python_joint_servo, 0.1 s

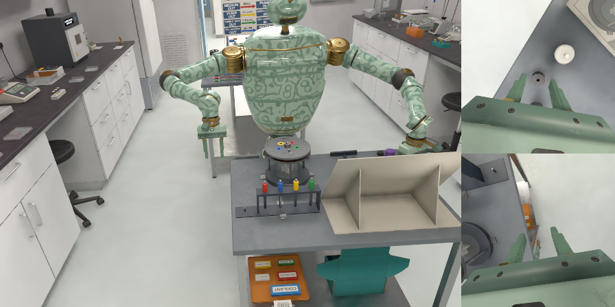R joints 80 69 -79 111 102 -93 71, 480 -348 146, 20 0 -98, 0 -100 0, 50. L joints 67 55 -74 73 103 -92 67, 521 427 30, -1 1 -100, 37 -93 -1, 46. Torso joints 311. Base. Camera 1685 -284 821, -87 0 -49, 4 100 -7
right.servo_j([1.398, 1.197, -1.385, 1.945, 1.772, -1.624, 1.244])
right.gripper.move(0.050)
left.servo_j([1.177, 0.962, -1.287, 1.281, 1.796, -1.598, 1.162])
left.gripper.move(0.046)
torso.move(0.311)
base.move(0.000, 0.000, 0.000)

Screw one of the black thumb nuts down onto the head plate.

left.servo_j([1.170, 0.955, -1.287, 1.268, 1.789, -1.586, 1.154])
